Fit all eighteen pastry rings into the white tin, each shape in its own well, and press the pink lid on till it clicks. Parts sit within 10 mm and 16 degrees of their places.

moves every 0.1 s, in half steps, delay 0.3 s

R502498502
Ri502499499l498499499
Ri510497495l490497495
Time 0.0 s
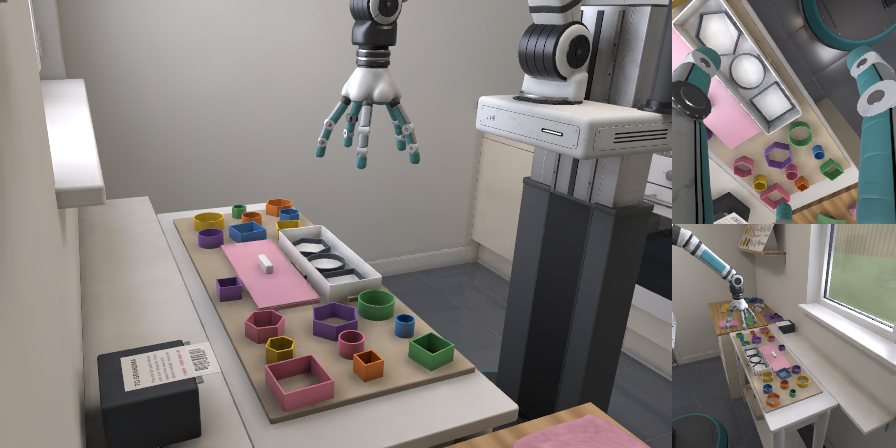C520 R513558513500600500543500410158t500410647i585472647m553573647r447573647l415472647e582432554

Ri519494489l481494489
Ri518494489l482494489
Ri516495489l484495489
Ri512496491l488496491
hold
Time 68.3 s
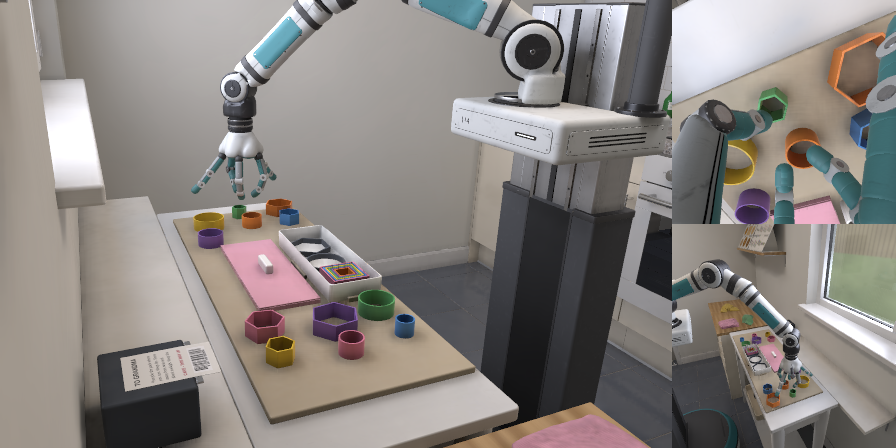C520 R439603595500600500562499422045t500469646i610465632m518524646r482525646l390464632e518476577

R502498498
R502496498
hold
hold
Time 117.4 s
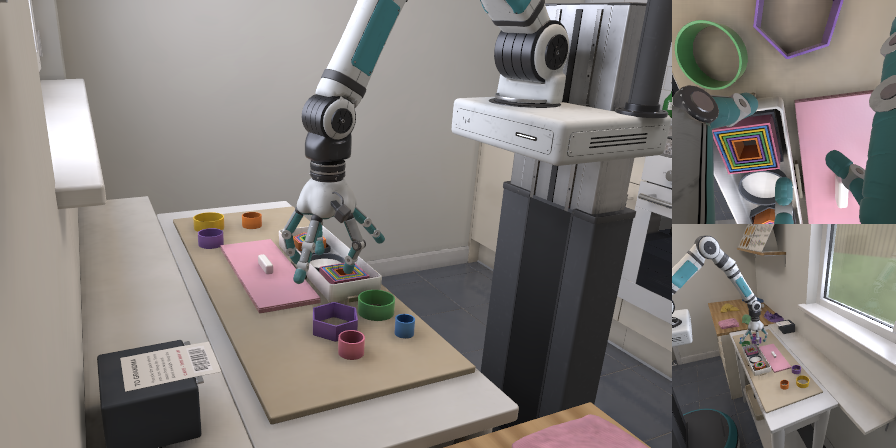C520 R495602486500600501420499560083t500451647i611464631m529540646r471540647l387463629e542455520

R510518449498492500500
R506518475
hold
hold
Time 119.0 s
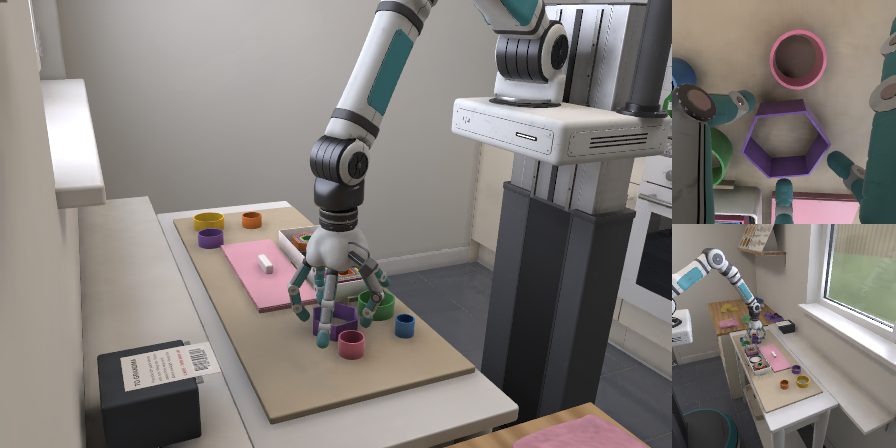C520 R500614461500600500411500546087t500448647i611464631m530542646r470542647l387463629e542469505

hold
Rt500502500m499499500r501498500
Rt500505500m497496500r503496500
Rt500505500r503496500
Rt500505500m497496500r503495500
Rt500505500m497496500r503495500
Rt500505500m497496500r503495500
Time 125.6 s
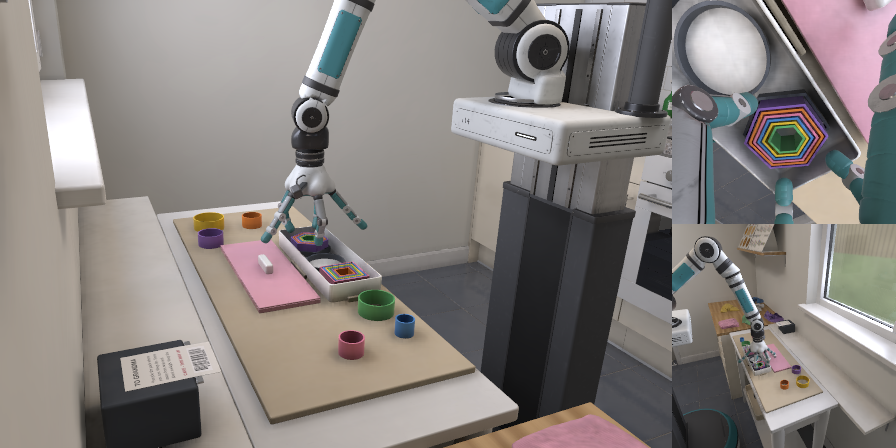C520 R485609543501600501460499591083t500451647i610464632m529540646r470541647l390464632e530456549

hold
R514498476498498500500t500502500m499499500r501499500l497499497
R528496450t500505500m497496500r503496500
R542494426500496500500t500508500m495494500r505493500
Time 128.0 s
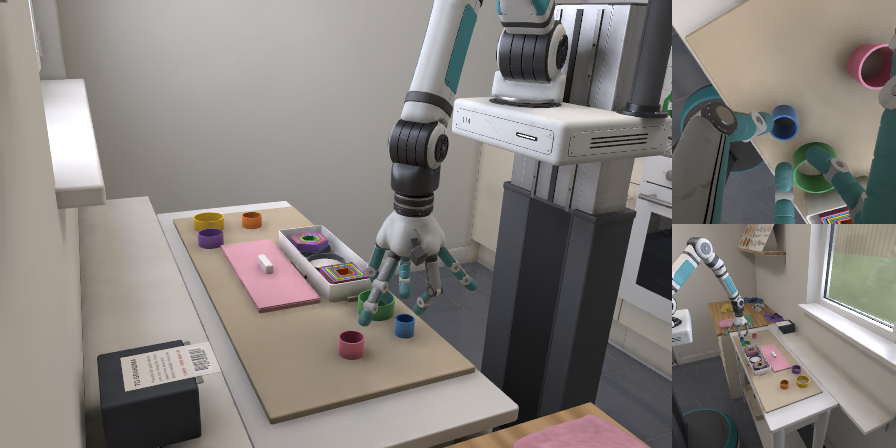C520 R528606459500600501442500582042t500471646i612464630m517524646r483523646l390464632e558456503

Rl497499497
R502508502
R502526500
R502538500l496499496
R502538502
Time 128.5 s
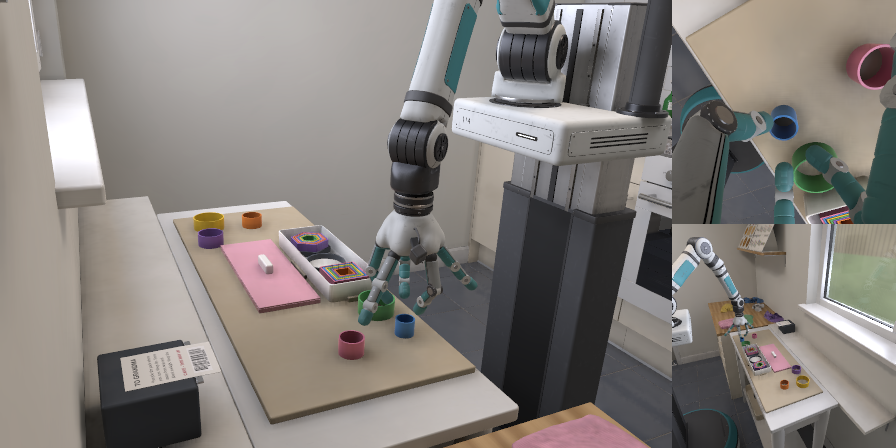C520 R528606459500600500442500582042t500471646i613463629m517524646r483523646l390465632e558456504

R500526502
R500510502498500500500
hold
hold
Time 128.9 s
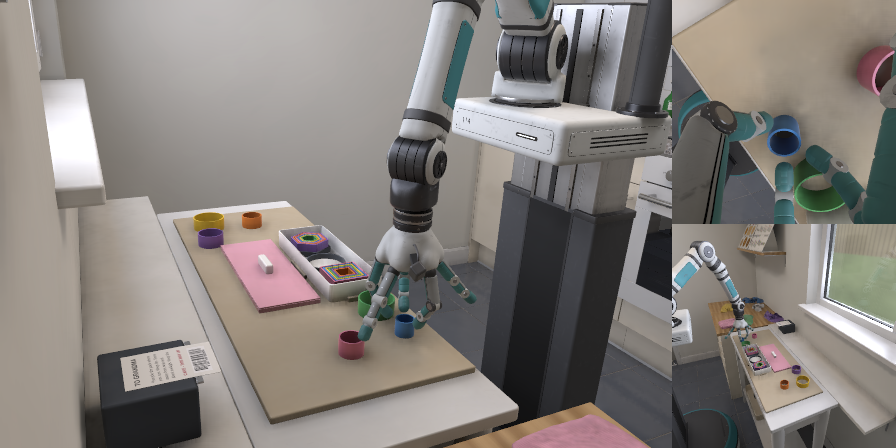C520 R528613459500600500442500582042t500471646i613463629m517524646r483523646l390464631e556461500

hold
Rt500503500m499498500r501498500l498499498
Rt500504500m498497500r502496500
Rt500504500
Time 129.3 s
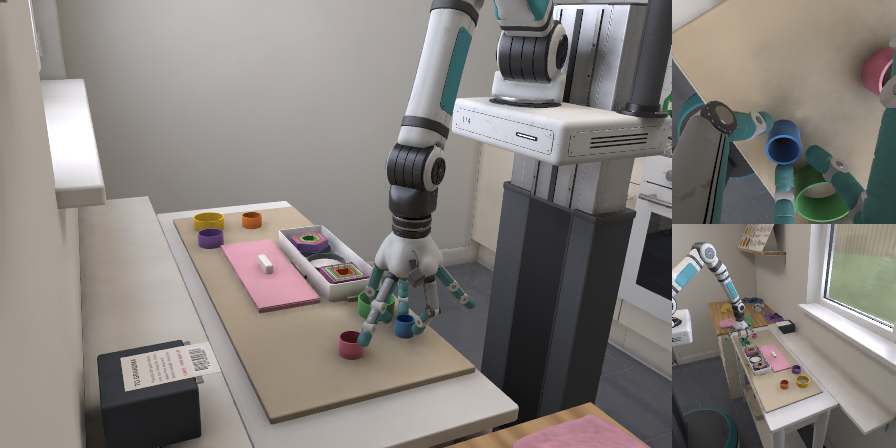C520 R528614459500600500442501582042t500471646i613463629m517524646r483523646l389464631e555462500

Rt500504500m498497500r503496500
Rt500504500m498497500r503497500
Rt500504500m498497500r503497500
Rt500500501m498497500r501500500
Rt500499500m498497501
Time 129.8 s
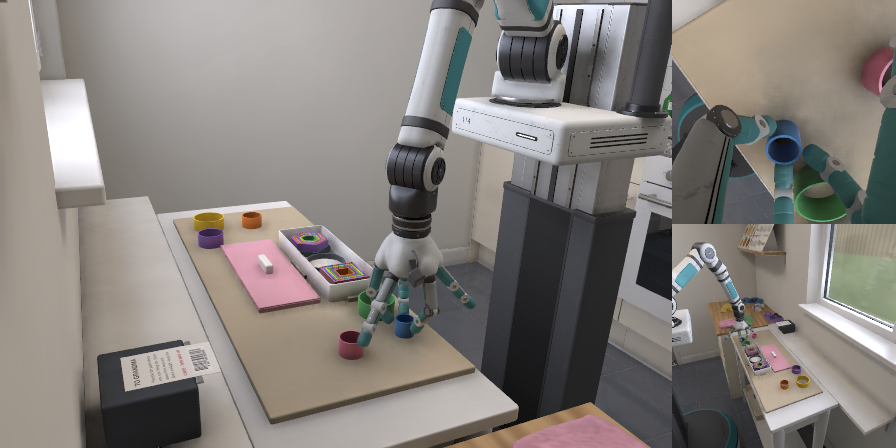C520 R528614459500600500442500582034t500476646i613463629m515521646r485519646l389464631e555462500

Rt500503499i499501501m500499500r501498499
Ri497501503m500500499l500499500
R502486502i496502504r502497499l501500501
R502460502i496501504m499499499
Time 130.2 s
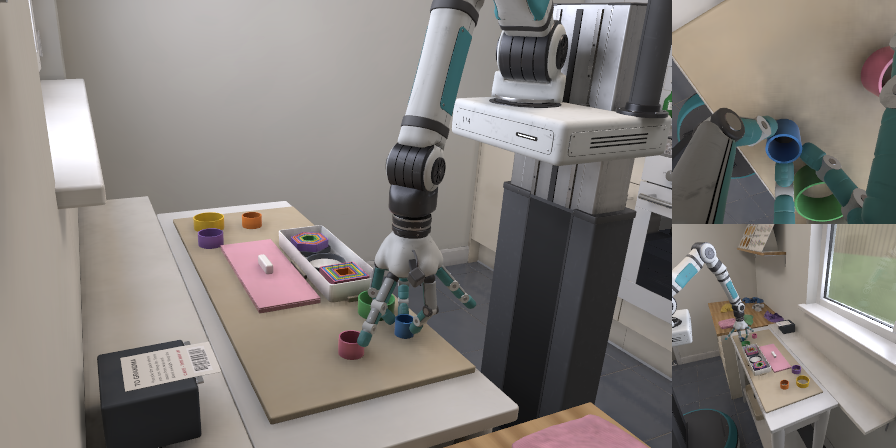C520 R528614459500600500442501582030t500476647i613463629m513518647r487519647l389464631e555462500

R496436510
R488420522i499500501r501497499
R476432547i501500499
R462462573
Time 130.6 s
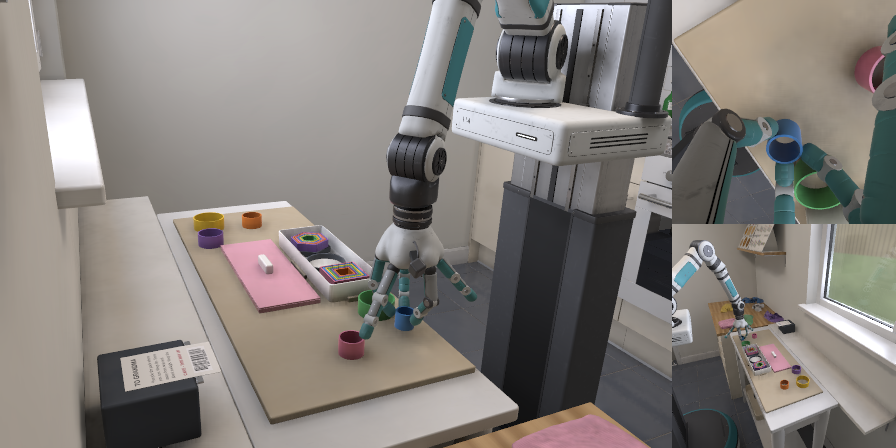C520 R528609459500600499442501582029t500478647i609465633m514519646r487519647l390464632e556460501

R454488590
R451496594502502500500
R451498594
R451498592
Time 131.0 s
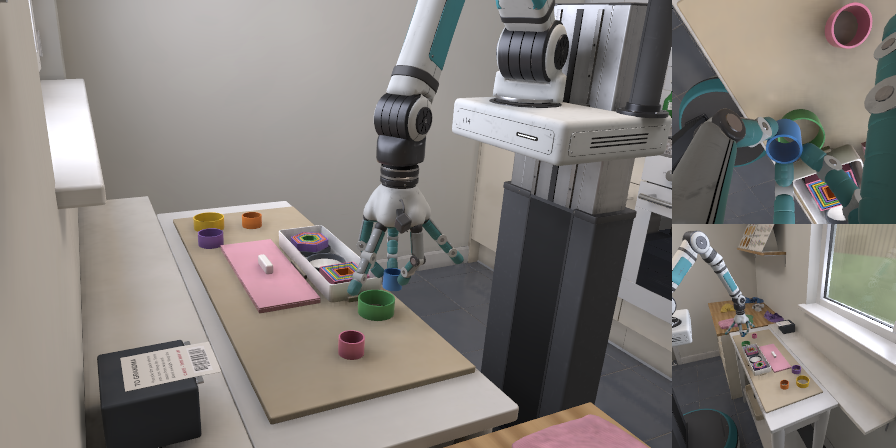C520 R522598470500600499442501582029t500478647i608465634m514519646r487518647l390464632e557450512

R451498594
R451498594500502500500
R451498594
R451498592
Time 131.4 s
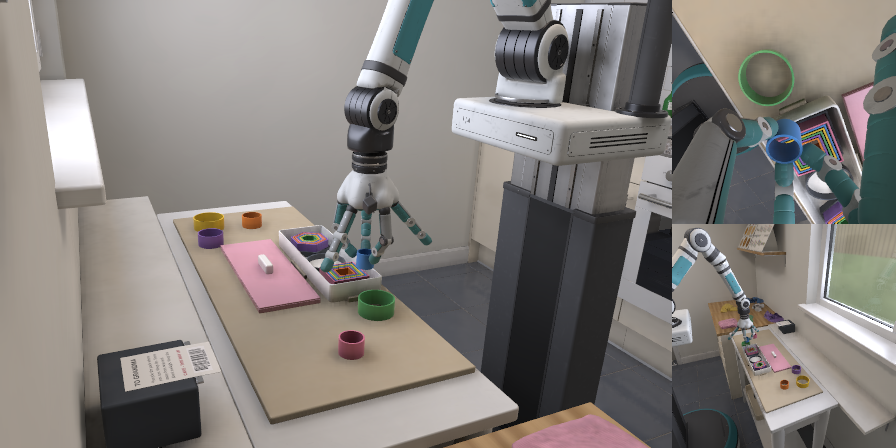C520 R511598490500600500443501582029t500478647i607465634m514519646r487518647l390464632e551447522

R454502590
R456506584502502502500
R465514565
R479524541
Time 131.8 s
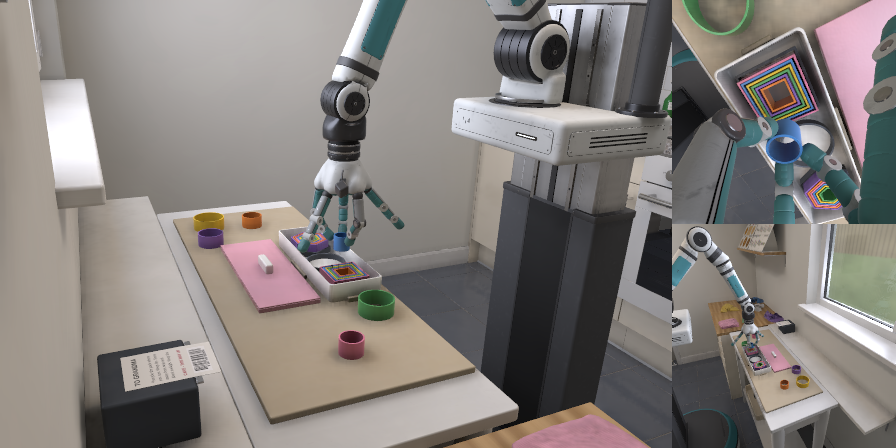C520 R501598510501600499444501583029t500478647i607465634m514519646r487518647l390464632e545446532

R491524521
hold
hold
hold
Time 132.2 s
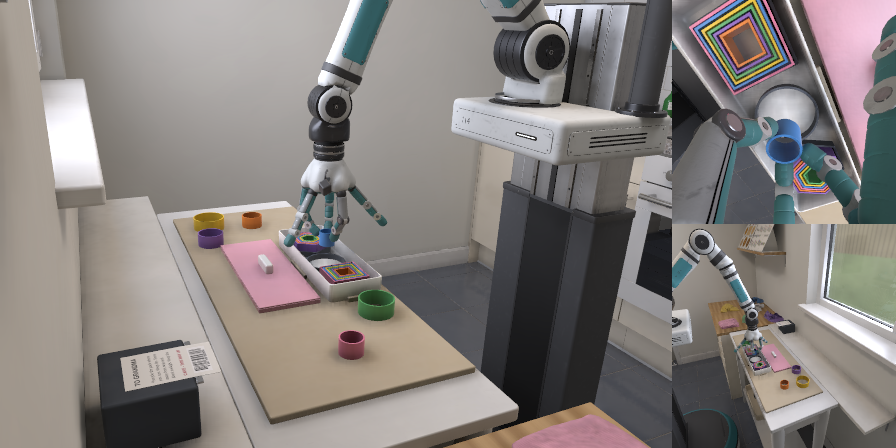C520 R494602523500600500444500583029t500478647i607465634m514519646r487518647l390464632e539449539

hold
R500506500501500496500
R498512498501500492500
R498514500501500494500
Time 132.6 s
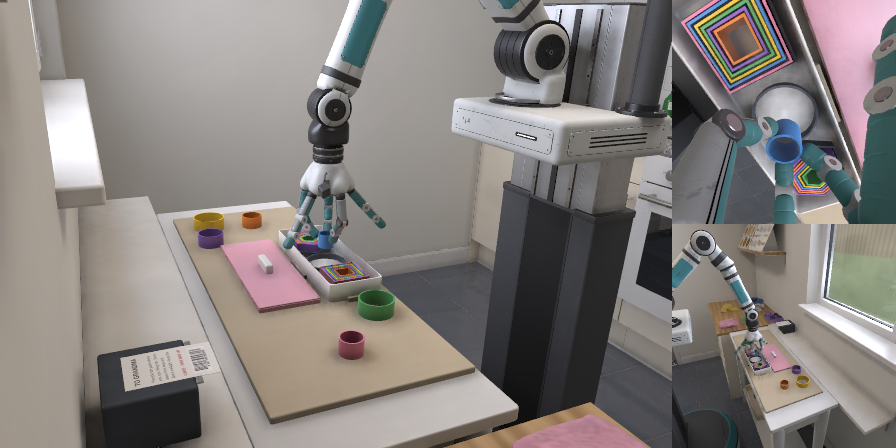C520 R494603523500600500444500583029t500478647i607465634m514519646r487518647l390464632e538450539

R500514502
R502514502
R502516502
R502516502
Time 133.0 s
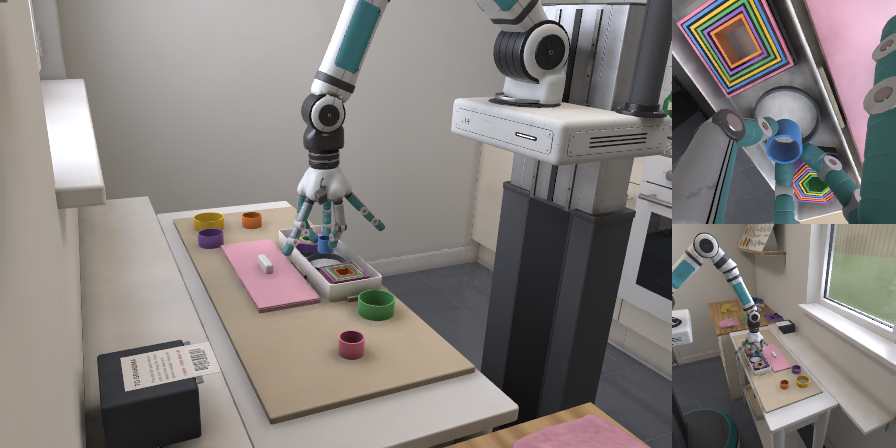C520 R494605522504600501444502583029t500478647i607465634m514519646r487518647l390464632e536452538

R500516502
R500518500
R502520500
R502516502
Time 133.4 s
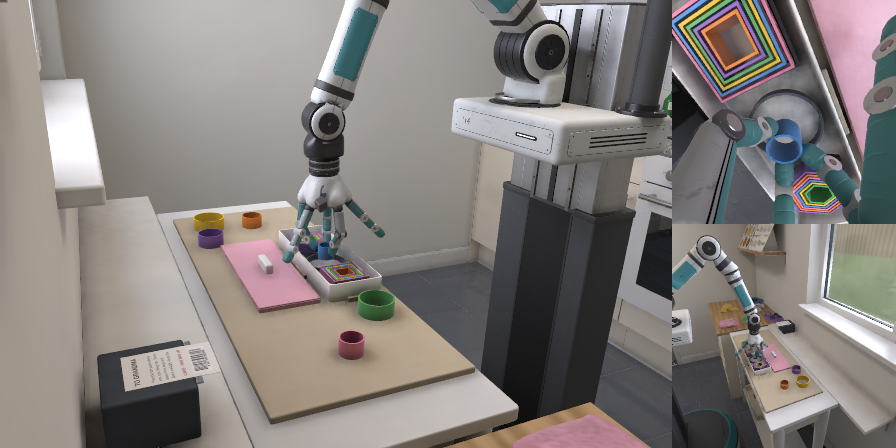C520 R494609522504600501444502583029t500478647i607465634m514519646r487518647l390464632e534455537

R502510502
hold
hold
hold
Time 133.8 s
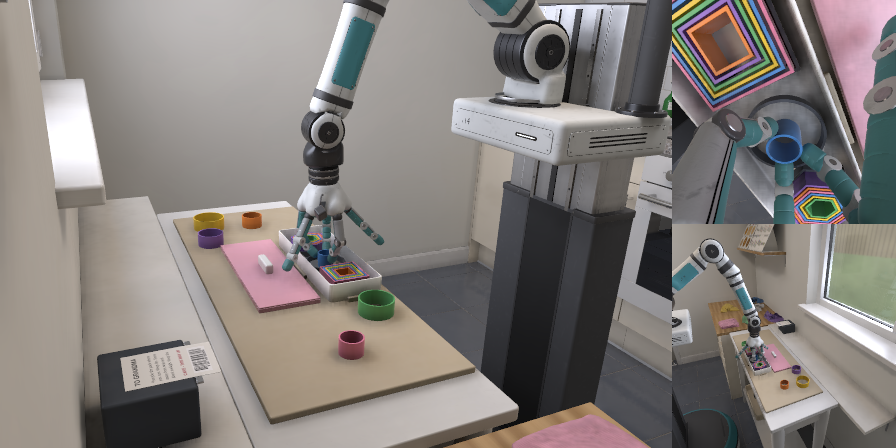C520 R494613522504600501444501583029t500478647i607465634m514519646r487518647l390464632e531457536

Rt500502500i501500499m500499500r501499500
Rt500501500i501500500m499500500r500500501
Rt500499500m500501500r500501500
Rm501501500
Rt500498499i500499500r499501499
Rm501501500
Rt500495500i501500500m503504500r497504500
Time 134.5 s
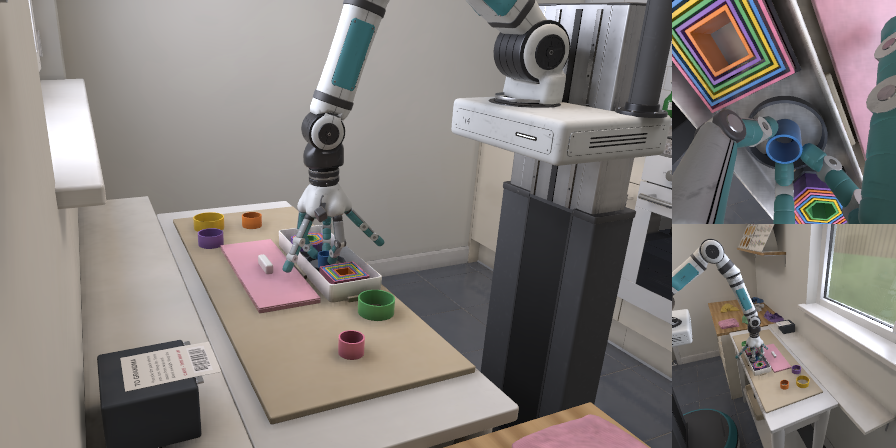C520 R494613522504600501444501583031t500477648i607466635m514519647r487519648l390464632e531458536

Rt500492500i503500498m505507500r495506500l499500499
Rt500492500i504499496r495506500l498500498
Ri504498496l498499498
Rt500498500i503499497l496499497
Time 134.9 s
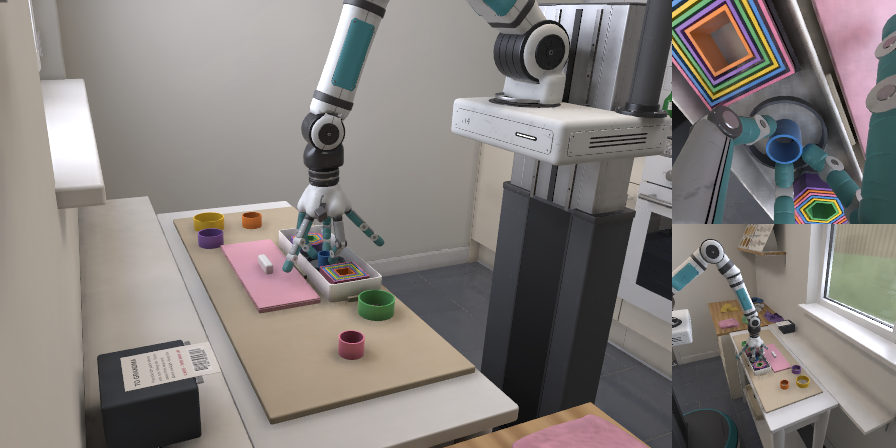C520 R494613522504600501444501583035t500474647i607465634m515521647r485521647l390464632e531458536

Ri502499498
R500484502
R500460500i501500499
R505446481
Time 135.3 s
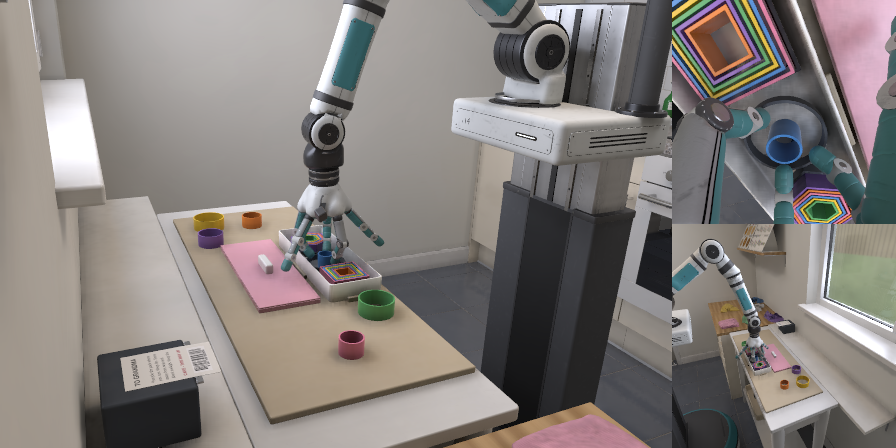C520 R494613522504600501444501583050t500467647i611464631m519527647r481526647l389464631e531458536

R512446447
R517462420
R517482403500498500500
R518494400498498502500
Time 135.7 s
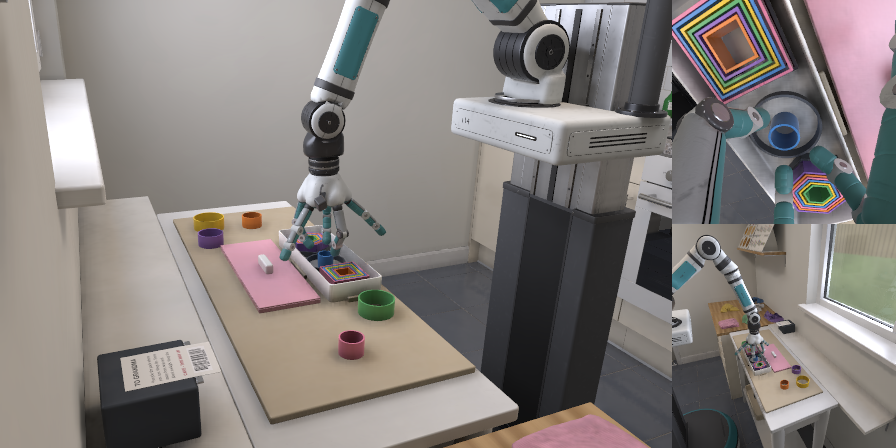C520 R494607521503600500444502583050t500467647i612464629m519527647r481527647l387464629e535453537

R518498400
R520498400
R520498398500498502500
R518498400
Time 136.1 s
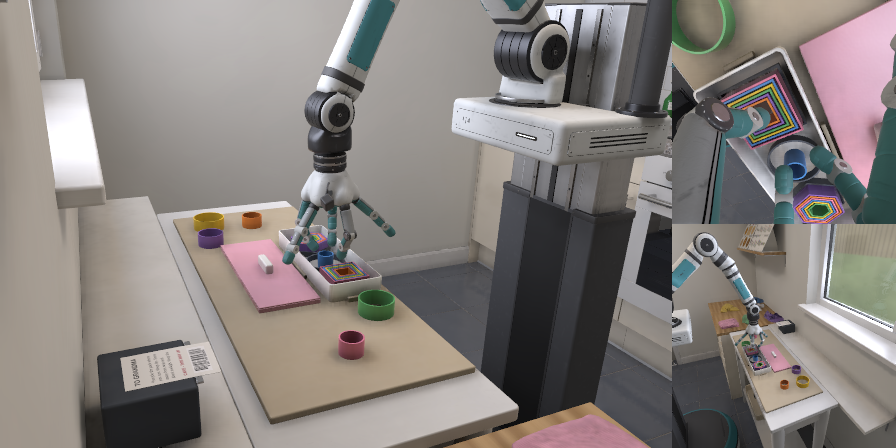C520 R497602501503600501443501582050t500467647i613464629m519527647r481527647l387464629e541452527

R518498400498498502500
R518498400
R518498400498500502500
R517500403
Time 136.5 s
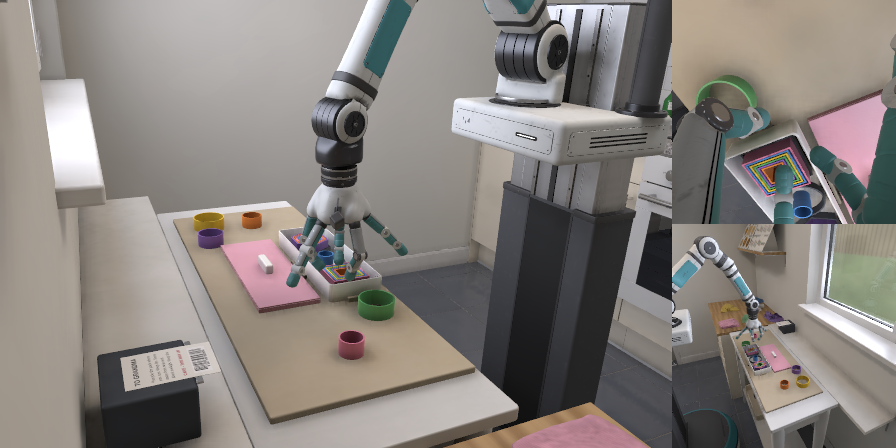C520 R501602478501600501443500582050t500467647i613464629m519527647r481527647l387464629e545456516

R518504410
R513510427498500502500
R509520453
R506518477
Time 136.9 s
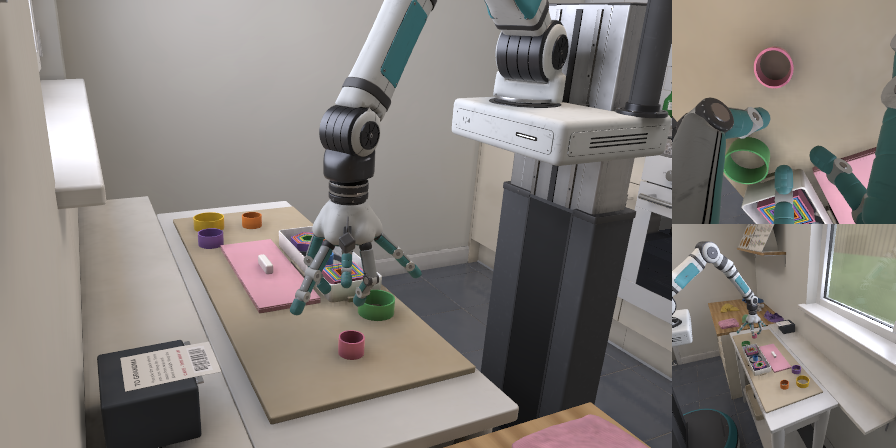C520 R504602456501600501443500582050t500467647i613464629m519527647r481527647l387464629e548462506

hold
hold
R502498502
hold
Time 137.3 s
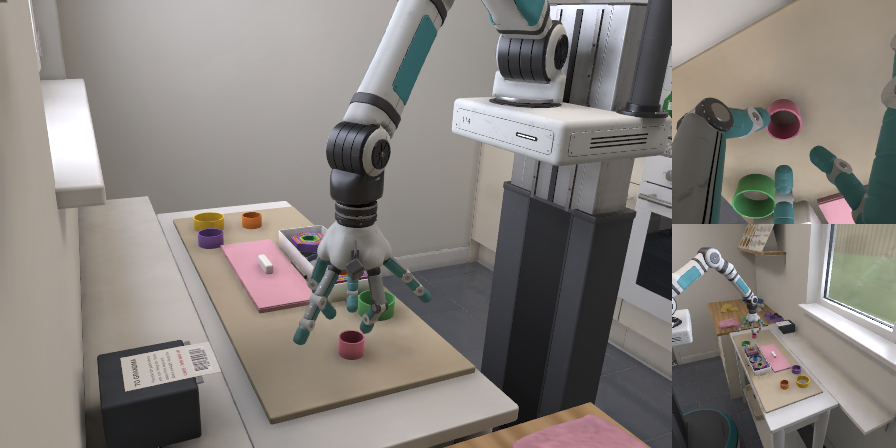C520 R506606444500600500443500582050t500467647i613464629m519527647r481527647l387464629e549468499

R500508502500498500500
R500526502
R502538500
R502536500
